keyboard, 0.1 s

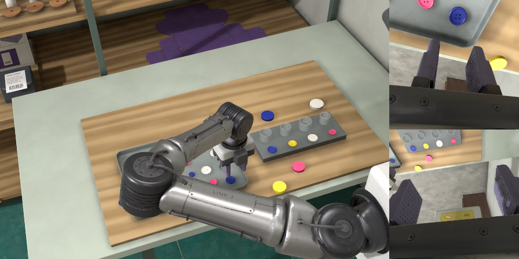R 343 664 1155, 0 100 0, 95 0 32, 94. L 50 1032 877, 0 100 0, 90 0 43, 36. Base. Camera 1949, -4 71 70, 100 5 0

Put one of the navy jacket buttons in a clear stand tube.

L> a2 f11 w4 q1
